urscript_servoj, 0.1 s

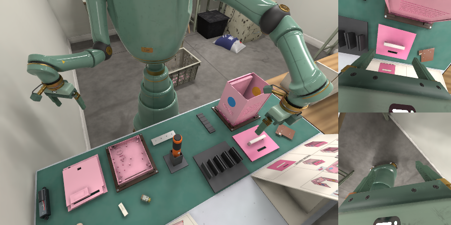R joints 28 -7 17 92 106 148 101, 463 -293 90, 0 0 -100, 0 -100 0, 110. L joints 61 61 -64 58 108 -96 -123, 476 555 133, -1 -1 -100, -55 84 -1, 103. Torso joints 407. Camera 859 218 637, -61 -9 -79, -15 99 1
servoj([0.4923, -0.1199, 0.2925, 1.6038, 1.8413, 2.5912, 1.7644]) # right
rq_move(0) # right
servoj([1.0703, 1.0617, -1.1144, 1.0081, 1.8902, -1.6726, -2.1536]) # left
rq_move(15) # left
set_torso([0.407])

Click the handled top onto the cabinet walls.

servoj([0.4925, -0.1198, 0.2928, 1.6030, 1.8418, 2.5907, 1.7648]) # right
servoj([1.0096, 1.0079, -1.1085, 0.9249, 1.8318, -1.5642, -2.2320]) # left
